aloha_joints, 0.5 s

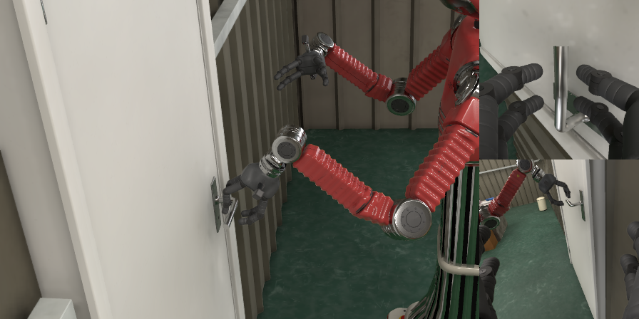R joints 34 18 -3 99 100 -83 50, 530 -96 1137, 11 99 -7, 98 -12 -16, 126, tips 18 -74 147, 18 74 147, -18 74 147, -18 -74 147. L joints 36 41 2 98 -141 93 4, 609 487 1039, 61 4 -79, 79 1 61, 31, tips 18 24 147, 18 -24 147, -18 -24 147, -18 24 147. Torso joints 468. Camera 173 1957 2028, 24 -84 -48, -97 -22 -9
[0.621, 0.723, 0.041, 1.708, -2.453, 1.627, 0.072, 0.25, 0.018, 0.024, 0.147, 0.018, -0.024, 0.147, -0.018, -0.024, 0.147, -0.018, 0.024, 0.147, 0.602, 0.316, -0.045, 1.733, 1.752, -1.442, 0.876, 1.00, 0.018, -0.074, 0.147, 0.018, 0.074, 0.147, -0.018, 0.074, 0.147, -0.018, -0.074, 0.147, 0.468]

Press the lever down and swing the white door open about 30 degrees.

[0.633, 0.712, 0.023, 1.667, -2.461, 1.606, 0.080, 0.25, 0.018, 0.024, 0.147, 0.018, -0.024, 0.147, -0.018, -0.024, 0.147, -0.018, 0.024, 0.147, 0.602, 0.316, -0.045, 1.733, 1.753, -1.443, 0.876, 1.00, 0.018, -0.074, 0.147, 0.018, 0.074, 0.147, -0.018, 0.074, 0.147, -0.018, -0.074, 0.147, 0.468]
